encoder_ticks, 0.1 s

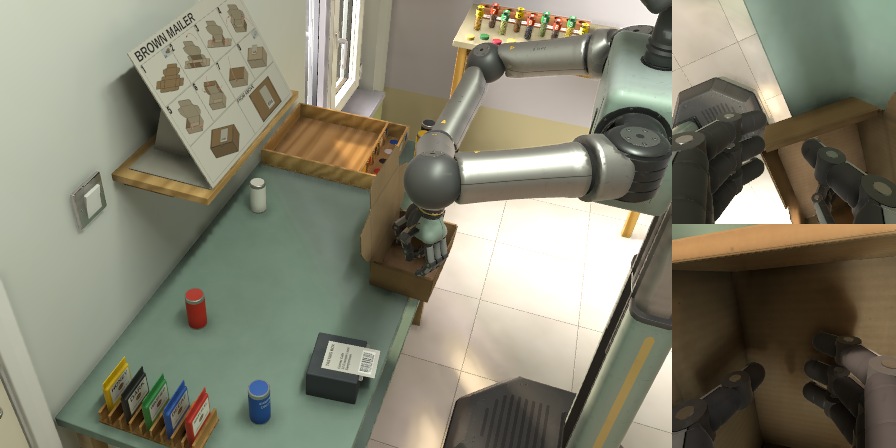R joints 73 14 -113 92 -60 -32 -11, 484 -32 838, 26 0 -97, -97 4 -26, 32, tips 0 -25 145, 23 32 149, 0 25 147, -23 23 147. L joints 89 32 -112 117 -72 -15 -32, 427 145 949, 6 4 -100, 90 -44 4, 30, tips 0 24 145, 23 -23 146, 0 -23 147, -23 -23 146. Torso joints 862. Base. Camera 242 1343 2023, 24 -74 -63, -94 -34 4
2881,2202,766,3096,1361,1685,1922,32,0,-25,145,23,32,149,0,25,147,-23,23,147,3058,2411,774,3378,1228,1877,1680,30,0,24,145,23,-23,146,0,-23,147,-23,-23,146,862,0,0,2048

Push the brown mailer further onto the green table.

2869,2172,738,3104,1384,1568,1959,31,0,-25,144,23,23,147,0,24,147,-23,24,147,3078,2430,743,3437,1234,1834,1545,31,0,25,145,23,-24,147,0,-24,147,-23,-24,146,863,0,0,2048
